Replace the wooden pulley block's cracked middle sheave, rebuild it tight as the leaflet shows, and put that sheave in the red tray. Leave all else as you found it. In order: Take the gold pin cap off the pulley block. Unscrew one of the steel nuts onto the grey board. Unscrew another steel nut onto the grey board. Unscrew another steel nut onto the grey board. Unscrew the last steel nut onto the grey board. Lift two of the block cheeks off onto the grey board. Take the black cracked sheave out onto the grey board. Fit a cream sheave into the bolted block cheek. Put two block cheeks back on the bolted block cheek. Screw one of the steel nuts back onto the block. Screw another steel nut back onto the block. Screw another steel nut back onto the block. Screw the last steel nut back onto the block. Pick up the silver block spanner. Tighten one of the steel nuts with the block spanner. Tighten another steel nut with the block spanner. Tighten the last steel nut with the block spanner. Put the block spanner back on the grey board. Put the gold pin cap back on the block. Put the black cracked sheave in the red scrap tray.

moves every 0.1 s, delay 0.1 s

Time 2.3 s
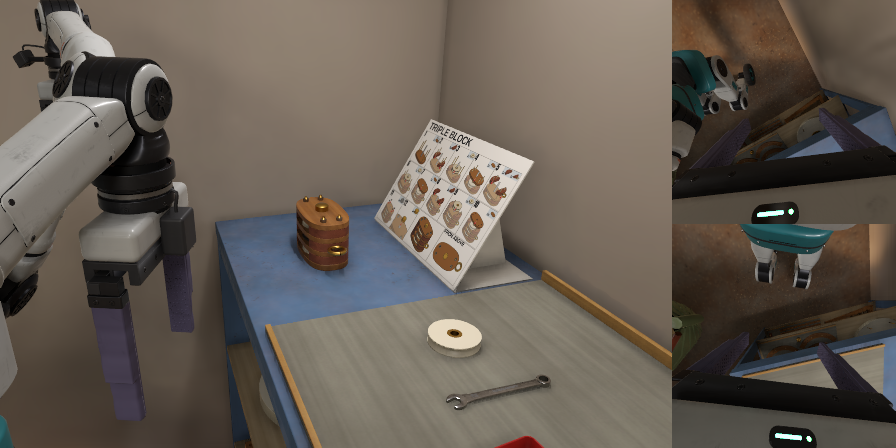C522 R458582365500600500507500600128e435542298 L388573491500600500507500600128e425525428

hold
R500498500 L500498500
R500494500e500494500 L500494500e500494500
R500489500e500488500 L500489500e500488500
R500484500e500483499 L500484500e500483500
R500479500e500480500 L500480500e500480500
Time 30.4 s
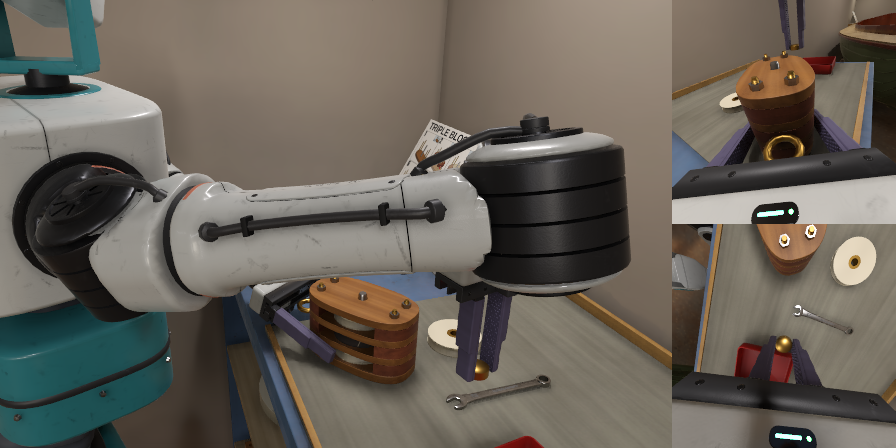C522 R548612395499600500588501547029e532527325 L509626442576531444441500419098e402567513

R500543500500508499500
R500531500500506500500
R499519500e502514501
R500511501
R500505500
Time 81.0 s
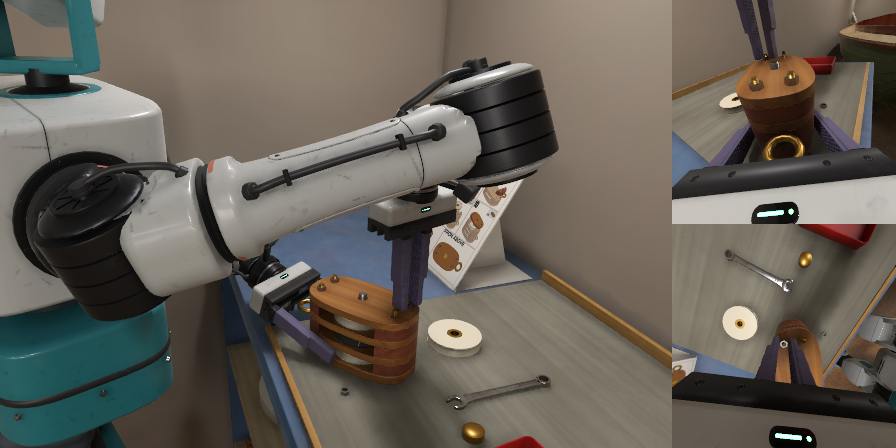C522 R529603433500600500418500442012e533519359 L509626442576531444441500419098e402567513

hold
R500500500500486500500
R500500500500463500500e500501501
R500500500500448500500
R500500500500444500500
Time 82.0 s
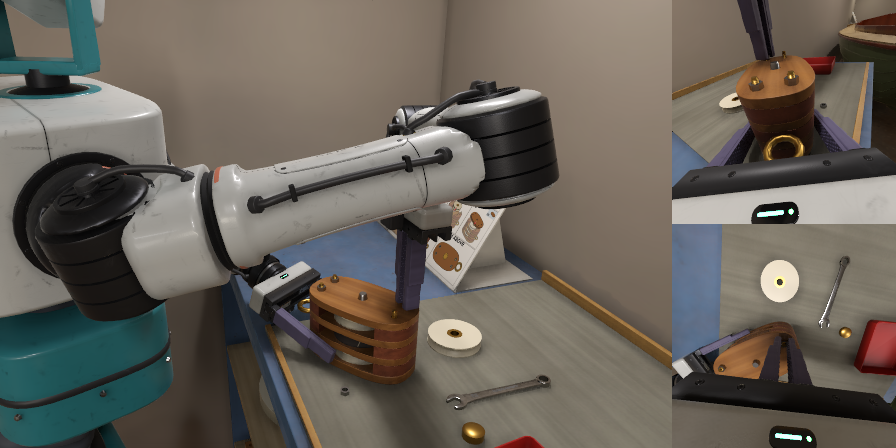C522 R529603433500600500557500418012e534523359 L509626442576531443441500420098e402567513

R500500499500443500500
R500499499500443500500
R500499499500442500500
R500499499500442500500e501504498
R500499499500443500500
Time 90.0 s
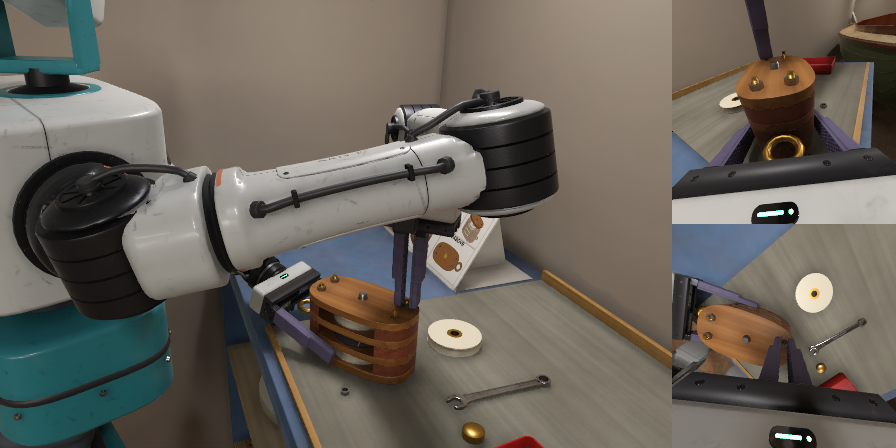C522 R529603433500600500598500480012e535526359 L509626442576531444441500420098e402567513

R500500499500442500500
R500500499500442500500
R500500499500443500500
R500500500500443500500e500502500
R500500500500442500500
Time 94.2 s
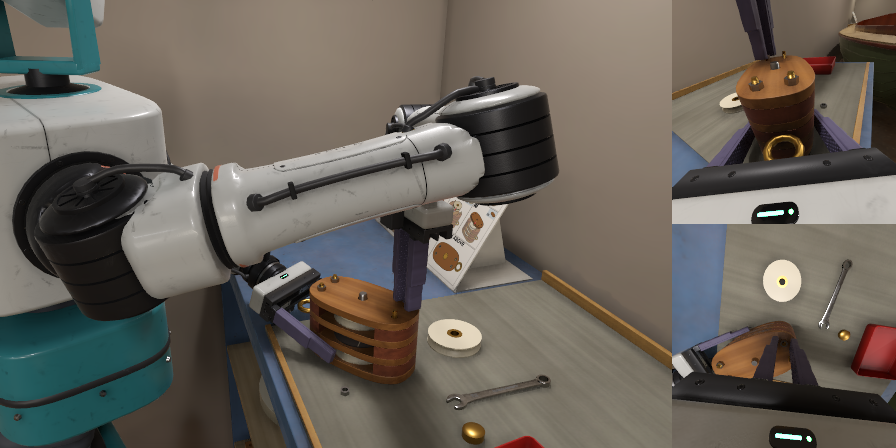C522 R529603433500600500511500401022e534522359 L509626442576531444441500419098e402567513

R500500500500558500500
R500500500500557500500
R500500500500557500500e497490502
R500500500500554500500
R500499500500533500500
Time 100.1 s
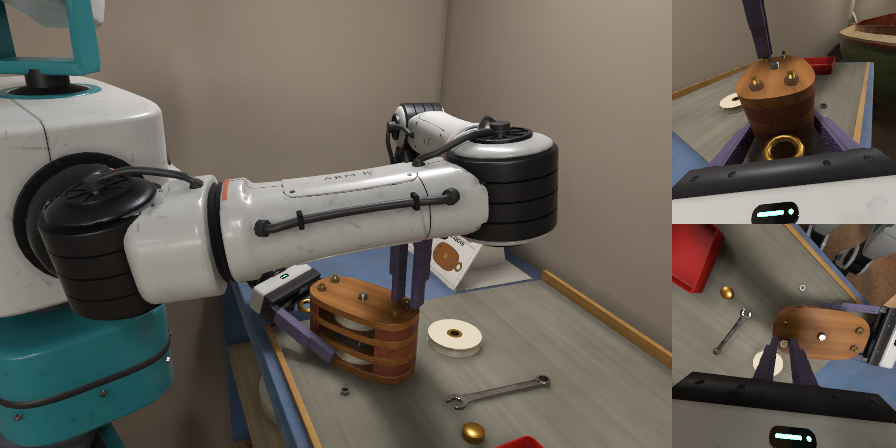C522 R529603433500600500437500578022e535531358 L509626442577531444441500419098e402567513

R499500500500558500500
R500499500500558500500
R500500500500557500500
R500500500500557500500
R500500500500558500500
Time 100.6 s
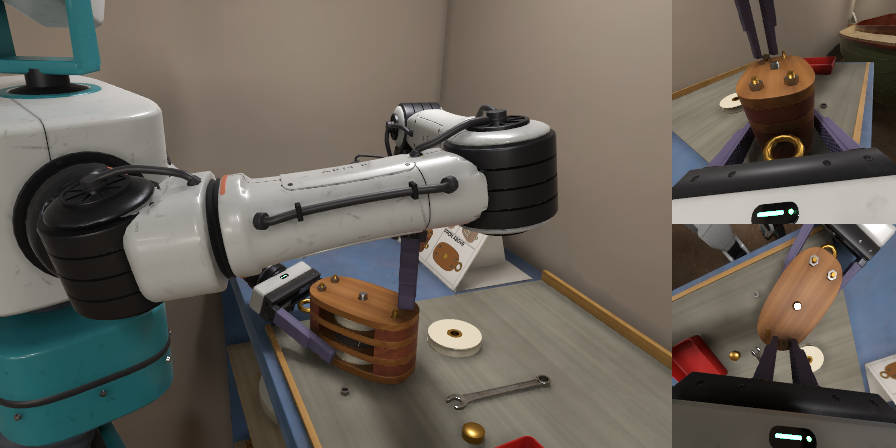C522 R529602433500600500550500587022e535529358 L509626442577531444441500419098e402567513

R500500500500558500500e499494500
R500500500500557500500
R500499500500557500500
R500500500500557500500
R500500500500557500500e499494498
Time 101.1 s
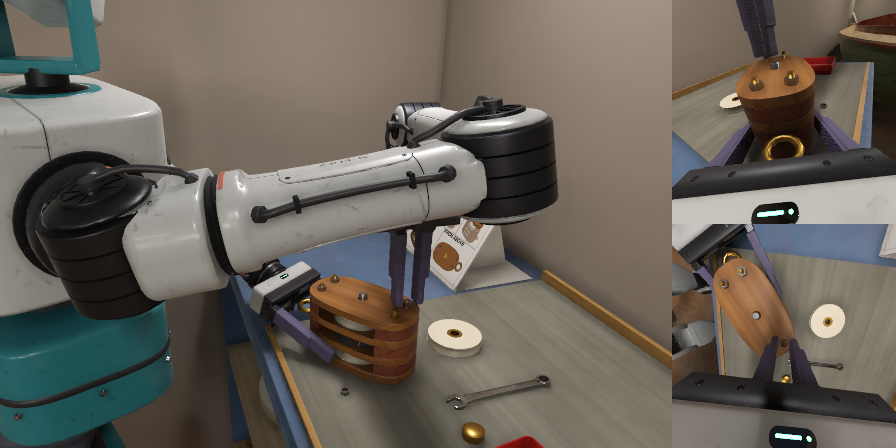C522 R529603433500600499600500507022e535527359 L509626442577531444441500419098e402567513

R500500500500558500500
R500499500500558499500
R500500500500557499500
R500500500500557500500e498492500
R500500500500557500500
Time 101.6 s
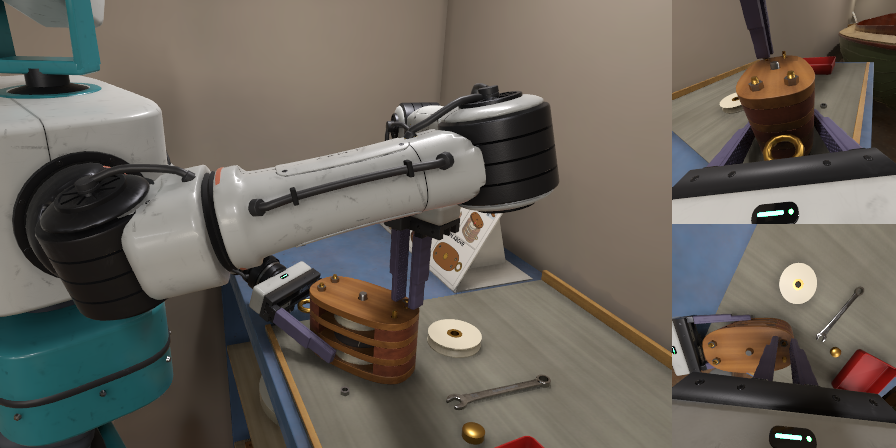C522 R529603433500600500552500415022e534523359 L509626442576531444441500419098e402567513

R500499500500557500500
R499500500500558500500
R500500500500558500500
R500500500500557500500e498492500
R500500500500557500500
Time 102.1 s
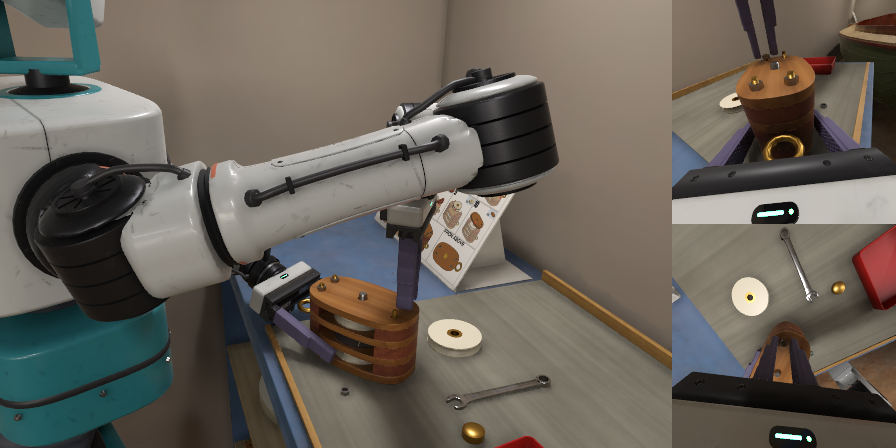C522 R529602433500600500448500414022e533520359 L509626442577531444441500419098e402567513

R500500499500544500500
R500500500500521500500
hold
hold
R500500500500500500500
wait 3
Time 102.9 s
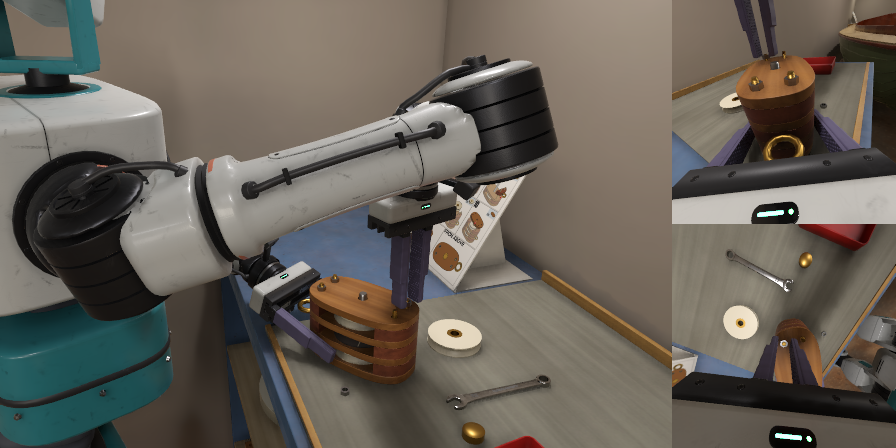C522 R529603433500600500419500442022e533518359 L509626442576531444441500419098e402567513

hold
hold
R500501500
hold
hold
hold
R500500500500500500478
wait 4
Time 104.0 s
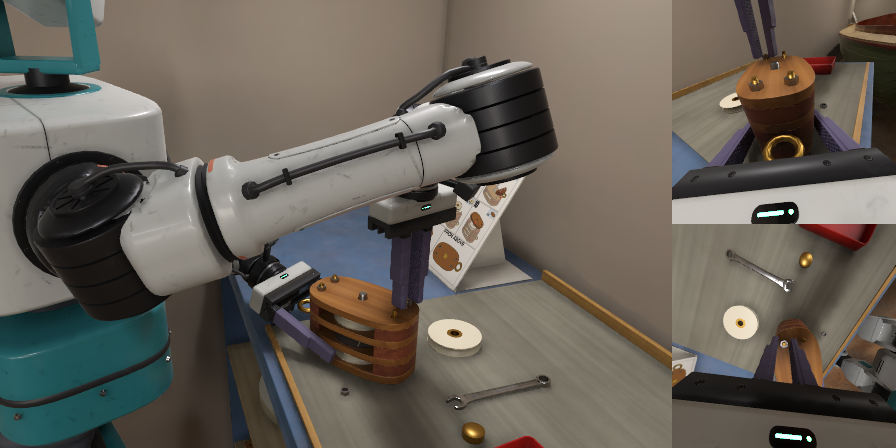C522 R529603433500600500419500442012e533519359 L509626442576531444441500419098e402567513

hold
R500500500500488500500
R500499500500466500500
R500499500500452500500
R500499500500448500500e501504499
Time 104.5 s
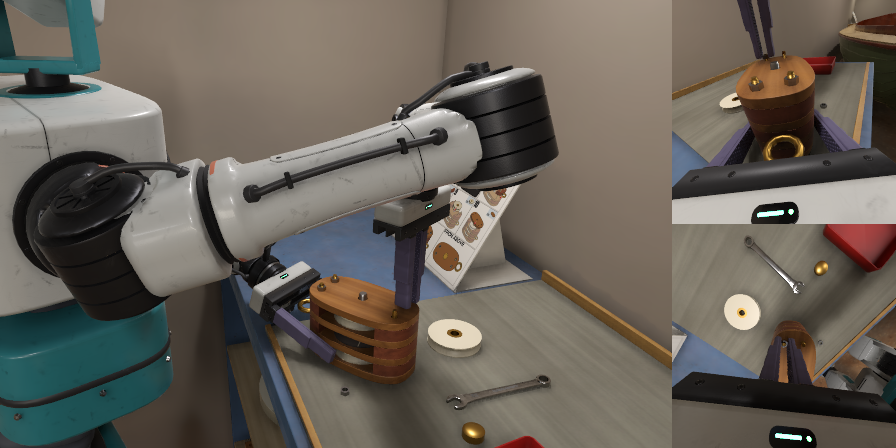C522 R529603433500600500451500413012e533520359 L509626442577531444441500419098e402567513

R500499500500447500500
R500499500500446500500
R500499500500446500500
R500499500500447500500
R500499500500447500500e501503499
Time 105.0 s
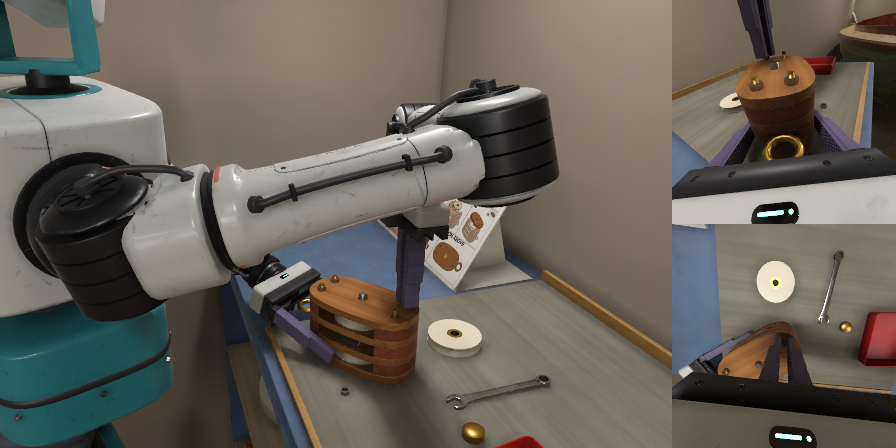C522 R529603433500600500548500412012e534524359 L509626442576531444441500419098e402567513

R500499499500446500500
R500499499500446500500
R500499500500447500500
R500499500500447500500e501503498
R500499500500446500500
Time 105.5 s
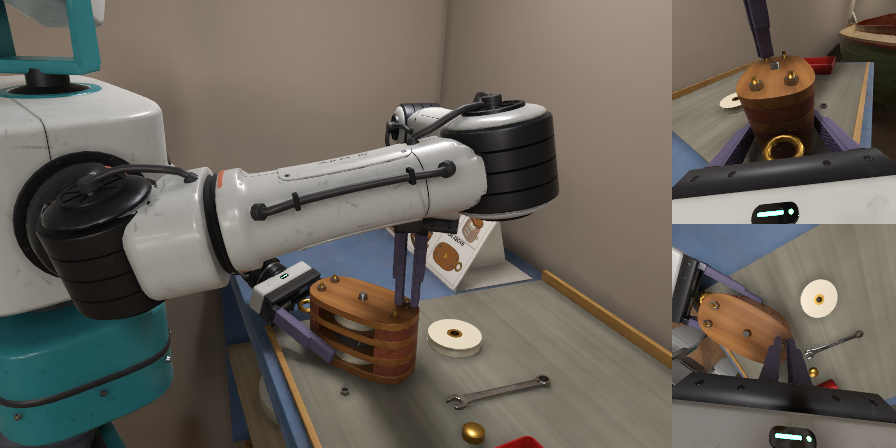C522 R529603433500600500600500495012e535526359 L509626442577531444441500419098e402567513

R500499499500446500500
R500499499500447500500
R500499500500447500500e500501500
R500499500500446500500
R500499500500446500500
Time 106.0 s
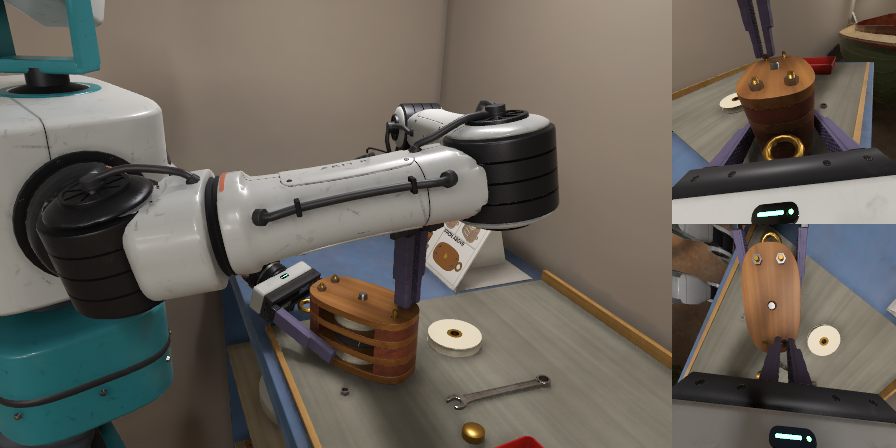C522 R529603433500600500557500582012e535528358 L509626442576531444441500420098e402567513

R500499500500447500500
R500499500500447500500
R500498500500447500500
R500497500500459500500e500499499
R500497499500480500500
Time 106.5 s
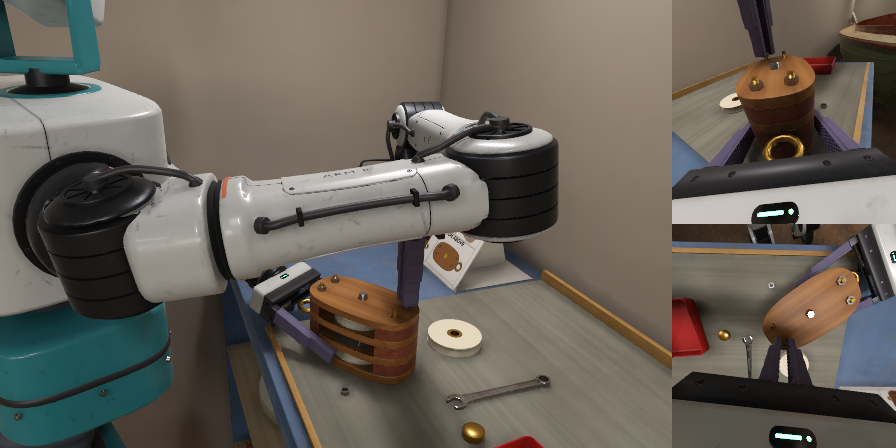C522 R529602433500600500467500594012e535530358 L509626442577531444441500419098e402567513

R499497500
hold
hold
hold
R500494500500501500500
R501489504500505500500
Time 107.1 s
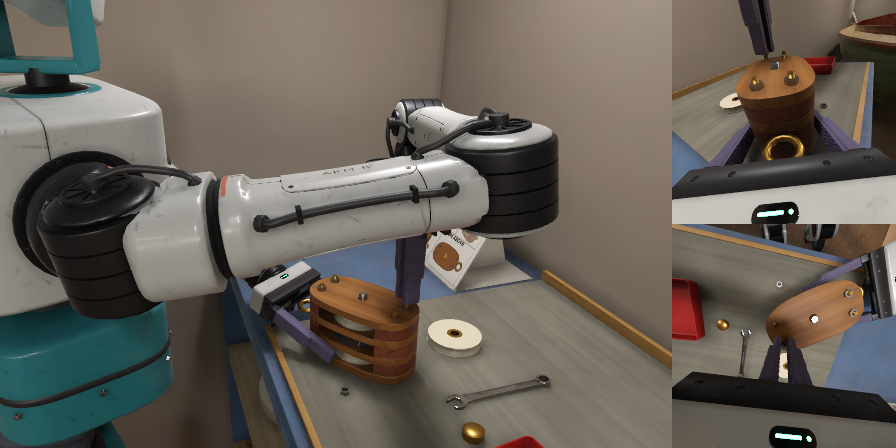C522 R529601433500600500463500593012e535529358 L509626442577531444441500419098e402567513

R502490518500516500500
R503495534499528500500
R504503545500537500500
R504514547500542499500
R503531535501544499500
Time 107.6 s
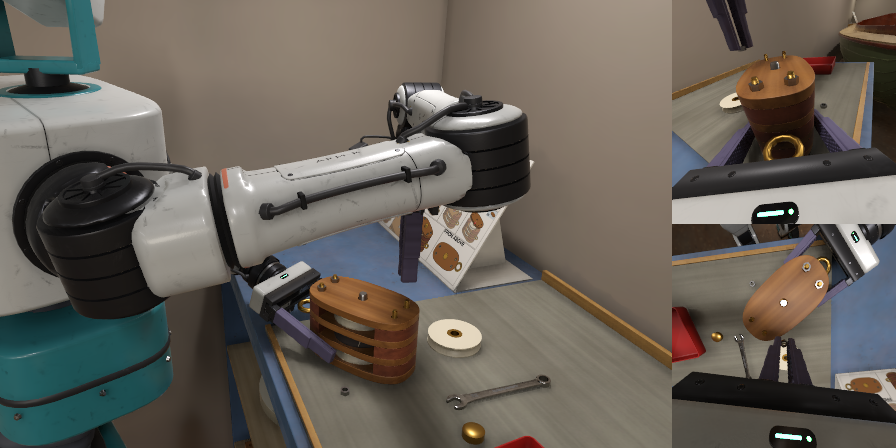C522 R530599448499600499509501600012e530529377 L509626442577531444441500419098e402567513

R502546520501544499500
R502554508501543499500e497520510
R501552502501541499500e499521504
R501542500501532499500e500519502
R500530499501521500500
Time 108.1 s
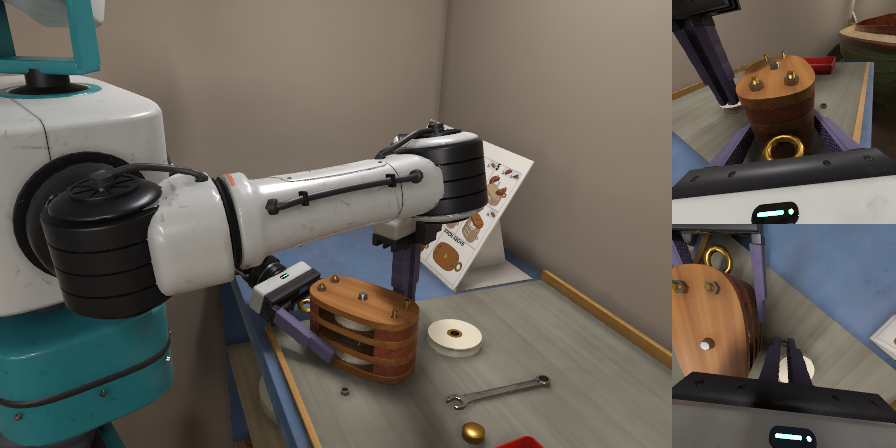C522 R531623456500600499578500563012e528540384 L509626442576531444441500419098e402567513

R499518500501511500500
R500511499
R500506500
hold
R500500500
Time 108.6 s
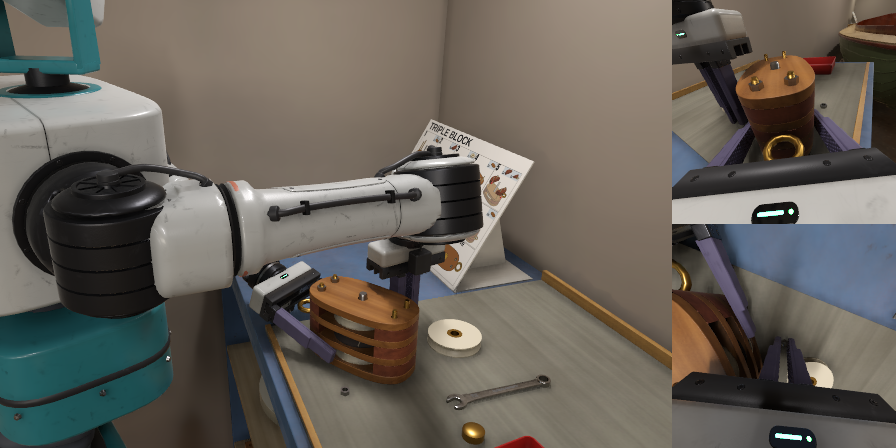C522 R531631456500600500586500551012e528543384 L509626442577531444441500419098e402567513

hold
R500500500499500500515
R500500500499500500511
hold
hold
hold
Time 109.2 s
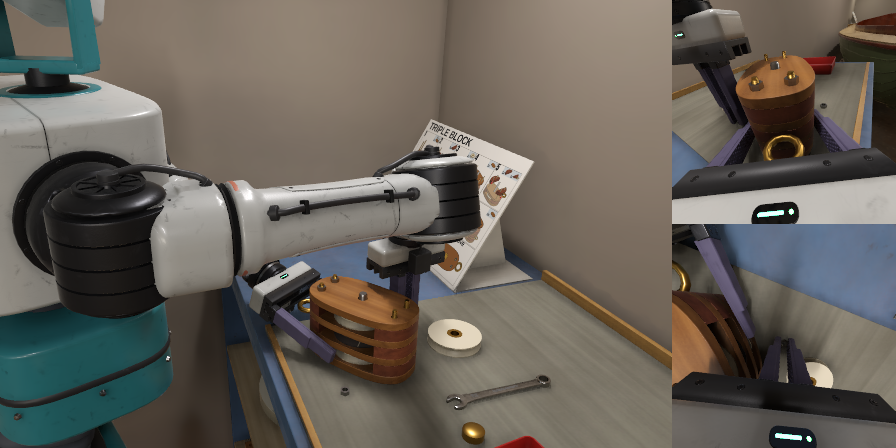C522 R531631456500600499586500552027e527543384 L509626442576531444441500419098e402567513

hold
R500498500
R500488500
R500476500501501500500
R500467500500509500500
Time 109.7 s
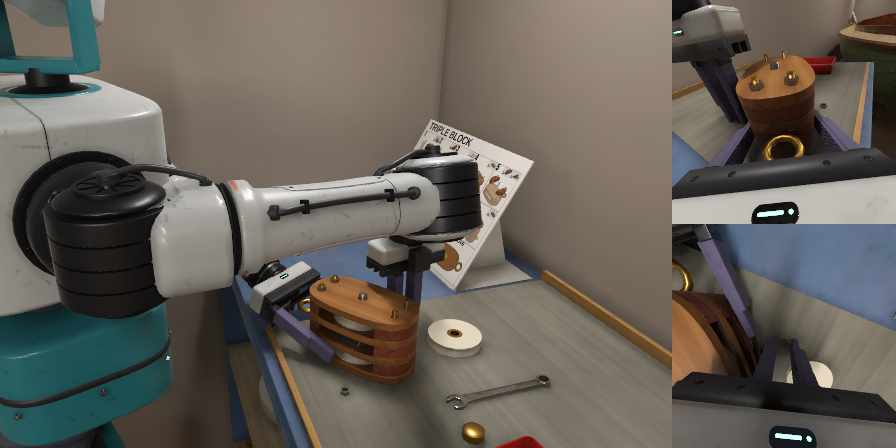C522 R531627456500600500586500552023e528540383 L509626442576531444441500420098e402567513

R500462499500520500500
R500460500500533500500
R500462500500543500500
R498463500500547501500
R494465499500548501500
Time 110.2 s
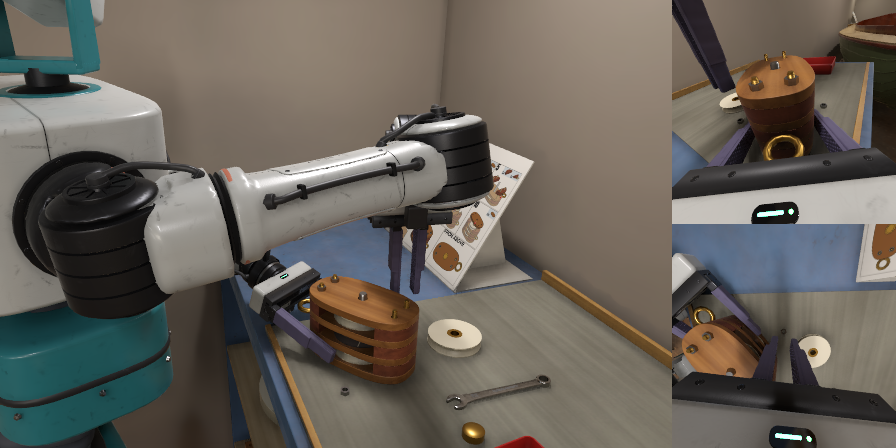C522 R531607456500600500600500498023e528529381 L509626442577531444441500419098e402567513

R483475498499548500500e496479499
R471486497499548500500
R465494497500548500500
R464498496500548500500
R463500496500548501500
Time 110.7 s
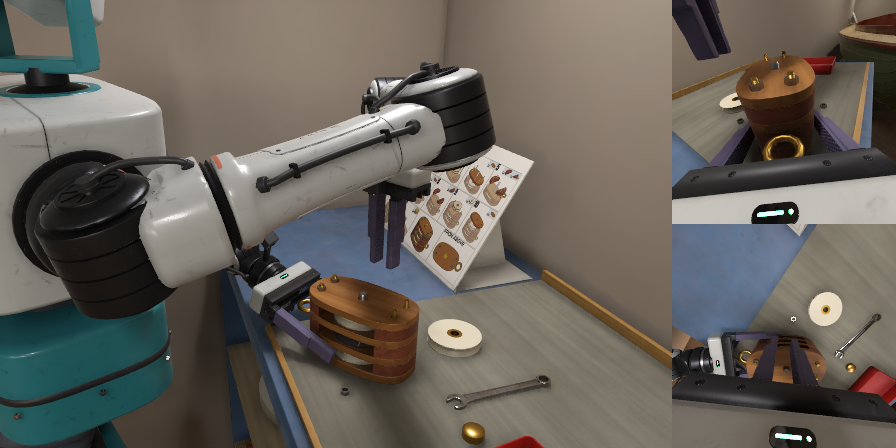C522 R518597455500600500560500420023e526520381 L509626442577531444441500419098e402567513

R463500497500547501500
R468501497500541500500e492487506
R476502497500531500500e493489505
R487501498500518501500e496495504
hold
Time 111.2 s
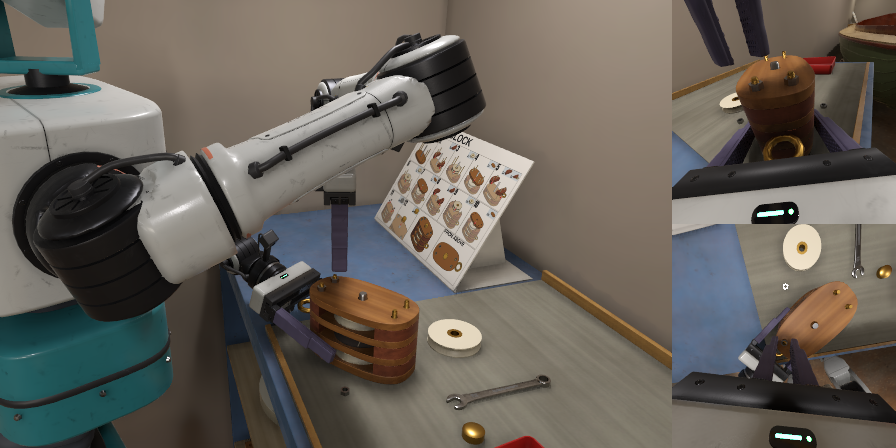C522 R502598453501600500492500400023e523515383 L509626442576531444441500419098e402567513

hold
hold
R501508500
R501516501
R501516501
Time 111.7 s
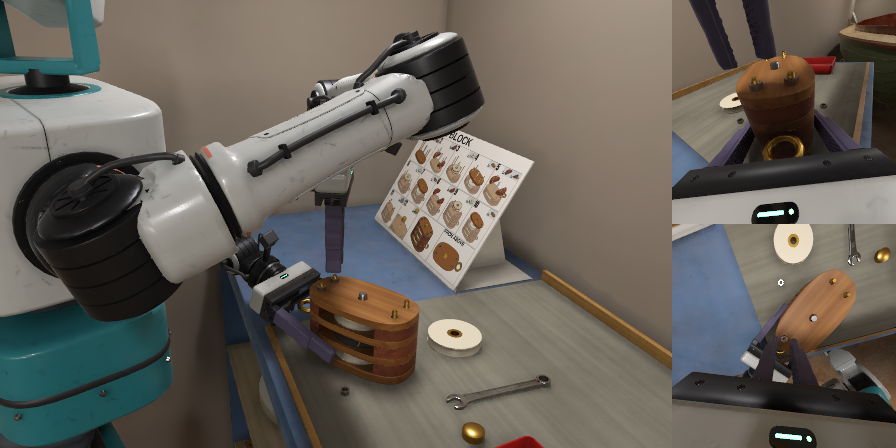C522 R502600453500600500489500401023e524517383 L509626442577531444441500419098e402567513

R500511500
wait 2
R500500500
hold
R500500500500500500477
hold
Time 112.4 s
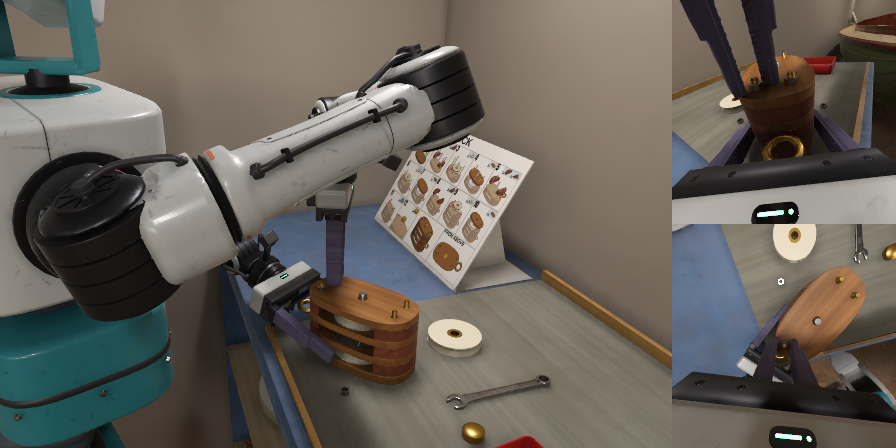C522 R502604453500600500489500401023e524518384 L509626442576531444441500419098e402567513

hold
hold
hold
hold
R500500501500496500500
R500500501500477500500
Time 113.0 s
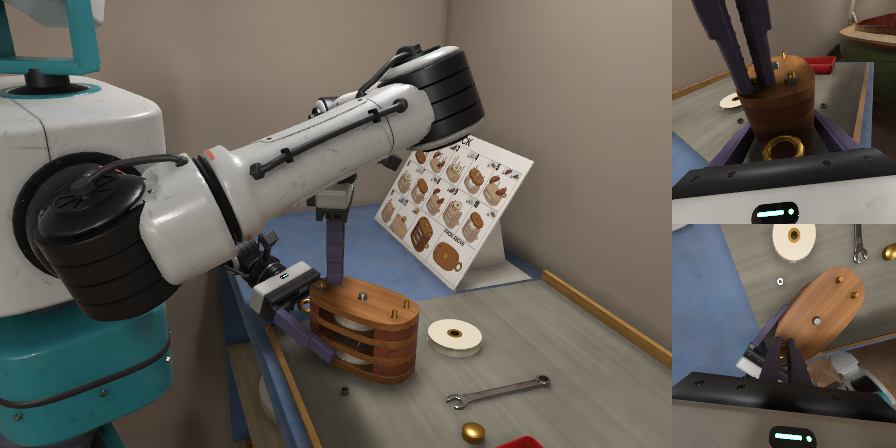C522 R502604453500600500496500400012e524518384 L509626442576531444441500419098e402567513

R500500501500455500500
R500500501500445500500
R500500501500444500500
R500500501500444500500
R500500501500444500500
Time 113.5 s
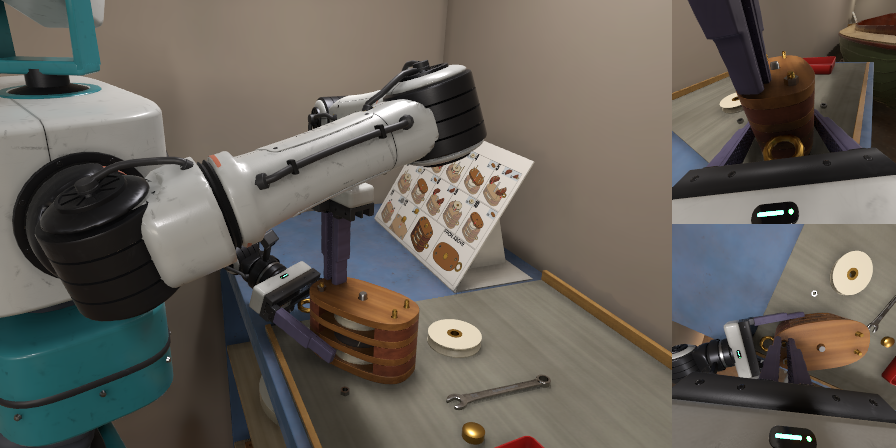C522 R502604453500600499577500436012e525523383 L509626442576531444441500419098e402567513

R500500501500444500500e502505499
R500500500501444500500
R500500500500444500500
R500500501500444500500
R500500501500444500500
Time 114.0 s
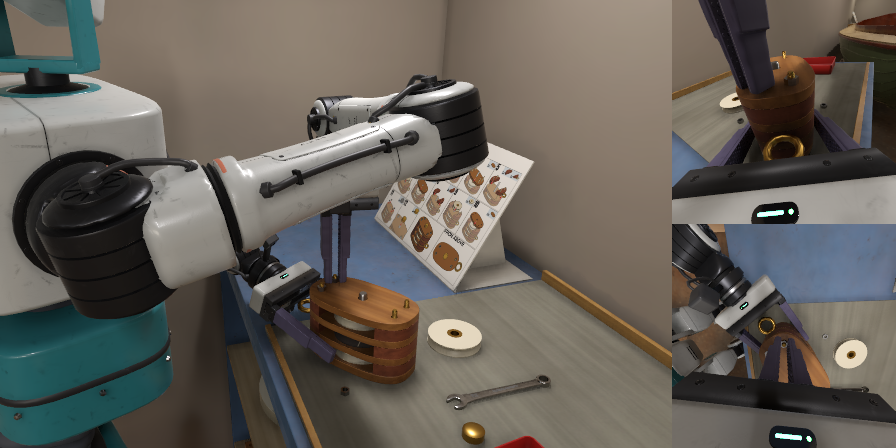C522 R502604453500600500593500536012e527526383 L509626442577531444441500419098e402567513

R500500500500444501500
R500500500500444501500
R500500500500444500500e500503501
R501500501500444500500
R501500501500444500500
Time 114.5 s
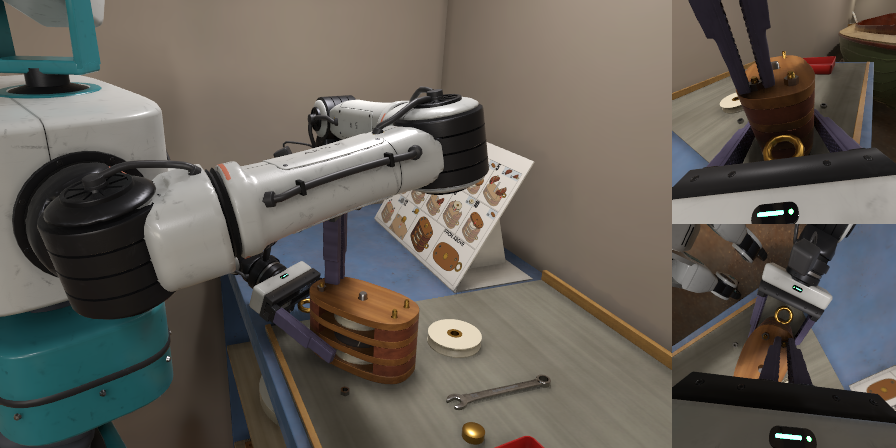C522 R501604453500600500514500599012e527529383 L509626442576531444441500419098e402567513

R501500501500444500500
R501500501500444500500
R501500501501445500500
R500500501501445500500e501501498
R500500501501444500500
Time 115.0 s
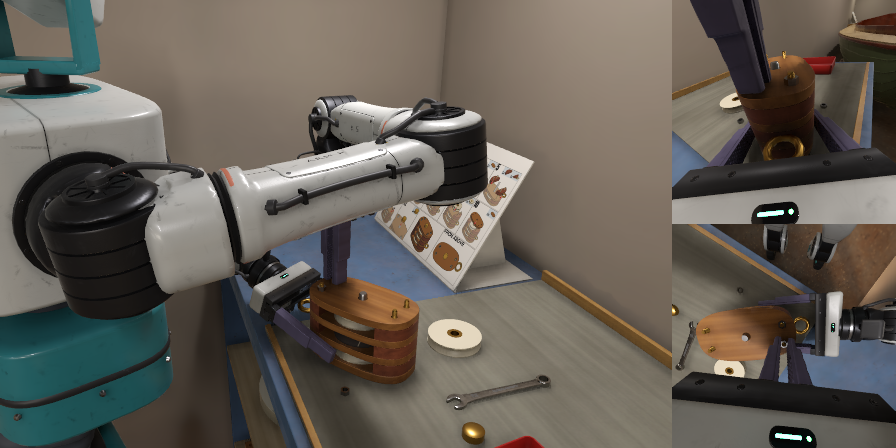C522 R502604453500600500415500552012e528531383 L509626442576531444441500420098e403566513

R500500501500448500500
R500500501500467500500
hold
hold
hold
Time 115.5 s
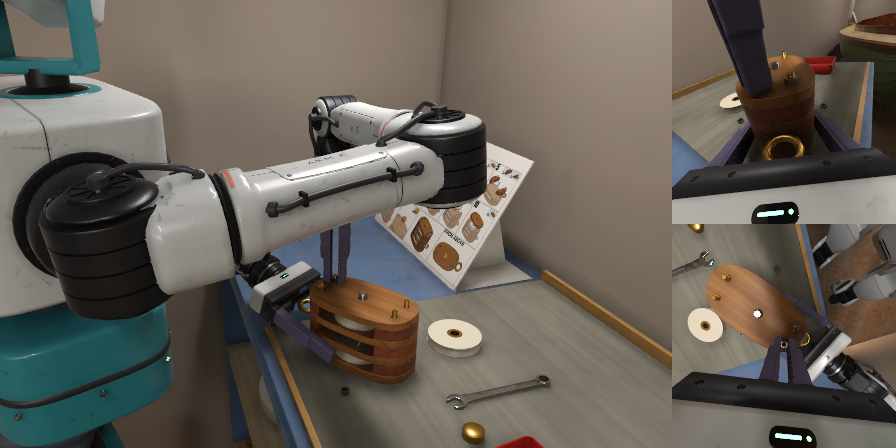C522 R502604453500600499401500515012e528532383 L509626442576531444441500419098e402567513

R500500501501500500514
R500500501501500500510
hold
hold
hold
hold
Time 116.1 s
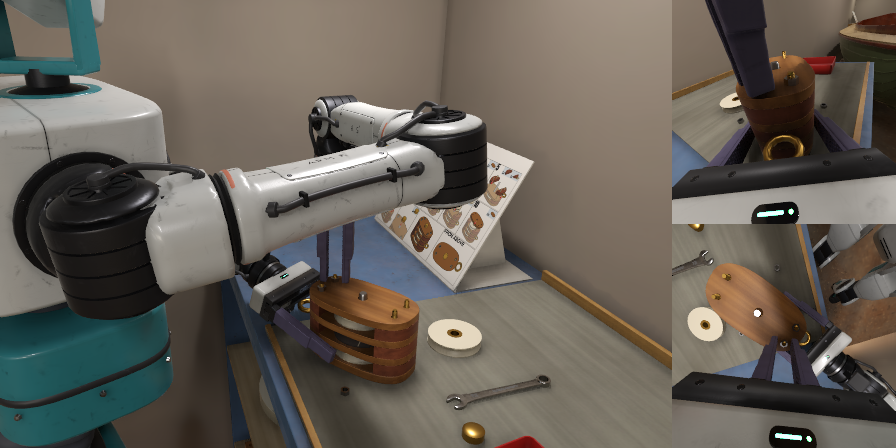C522 R502604453500600500401500515022e528532383 L509626442577531444441500419098e402567513

R500500499500513500500
R500500499500536500500
R500500500500552500500
R500500500500557500500
R500500500500558500500e499493500
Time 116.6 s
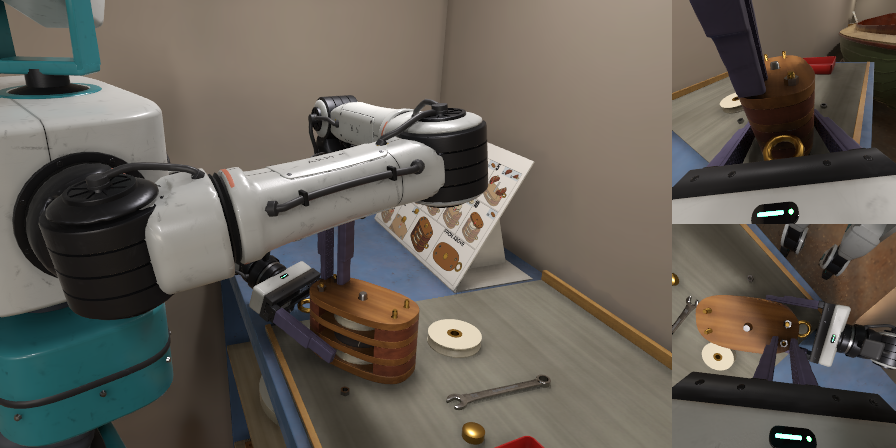C522 R502604453500600500433500574022e528532383 L509626442577531444441500419098e402567513

R500500500500558500500
R499499500500557500500
R500500500500557500500
R500500500500558500500
R500500500500558500500e499493499
